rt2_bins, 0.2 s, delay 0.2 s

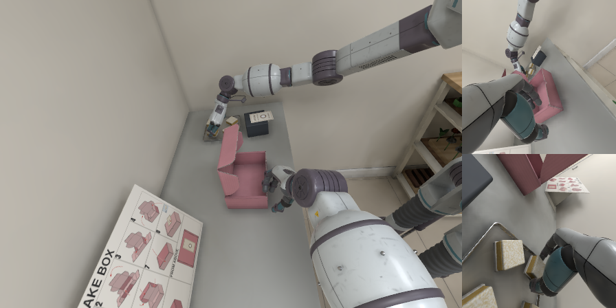R 860 -450 838, 50 -9 -86, 16 99 0, 29, tips 21 23 153, 22 91 154, 8 54 87. L 537 38 949, 42 4 -91, -23 97 -6, 50, tips 22 -23 153, 30 -93 154, 6 -93 154. Base. Camera 515 432 1549, 21 -69 -69, -98 -13 -17

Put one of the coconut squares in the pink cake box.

0 128 128 136 128 128 128 201 128 128 128 128 128 128 128 128 128 128 128 128 128 128 128 148 128 128 128 128 128 128 128 128 128 128 128 128
